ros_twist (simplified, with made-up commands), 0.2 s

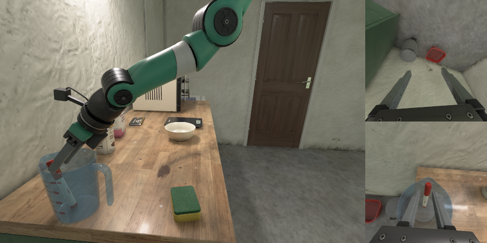R 469 -363 134, 55 -37 -75, -56 -83 -1, 31. L 238 199 74, 48 0 -88, 0 100 0, 80. Base. Camera 405 122 370, -45 -84 -31, -88 47 1

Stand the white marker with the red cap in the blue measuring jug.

right_twist: {linear: {x: -0.002, y: 0.001, z: 0.038}, angular: {x: 0.00, y: 0.00, z: 0.00}}
right_gripper: {position: 0.031}
left_twist: {linear: {x: 0.000, y: 0.000, z: 0.000}, angular: {x: 0.00, y: 0.00, z: 0.00}}
left_gripper: {position: 0.080}
cmd_vel: {linear: {x: 0.000, y: 0.000}, angular: {z: 0.00}}
